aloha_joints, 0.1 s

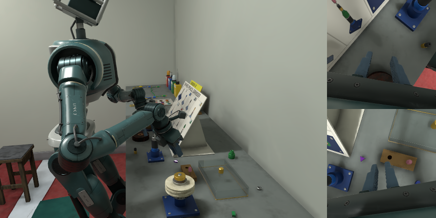R joints 6 51 -24 127 -136 74 11, 398 -221 884, 40 25 -88, 53 -85 1, 17. L joints 7 42 -47 135 -147 73 2, 296 80 853, 25 -44 -86, -87 -50 0, 41. Torso joints 441. Base. Camera 295 -1113 1320, 6 96 -28, 100 -7 -3
[0.125, 0.733, -0.820, 2.351, -2.565, 1.280, 0.029, 0.37, 0.107, 0.894, -0.415, 2.223, -2.366, 1.300, 0.198, 0.15, 0.441, 0.000, 0.000, 0.000]

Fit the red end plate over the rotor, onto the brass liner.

[0.125, 0.749, -0.805, 2.358, -2.550, 1.278, 0.033, 0.32, 0.107, 0.893, -0.416, 2.223, -2.367, 1.301, 0.198, 0.15, 0.441, 0.000, 0.000, 0.000]
